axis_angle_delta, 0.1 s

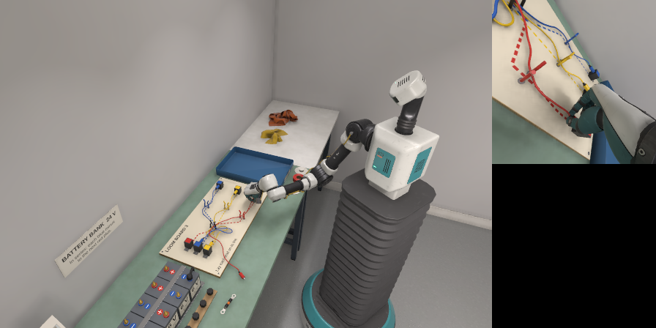R 397 -476 45, -26 -16 -95, 54 -84 0, 0, tips 15 38 125, 16 55 126, 6 43 72, -10 40 64, -21 39 57. Base. Camera 1113 568 1200, -44 -68 -58, -84 55 -1

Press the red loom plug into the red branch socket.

position: -0.4 -0.3 0.0; rotation: -0.33 0.94 -0.07 0.2; thumb: 0.1 1.6 -0.6; index: 0.3 -1.6 -0.6; middle: 0.0 0.0 -0.3; ring: 0.0 0.0 -0.3; little: 0.1 0.1 -0.2
base: 0.0 0.0 0.0
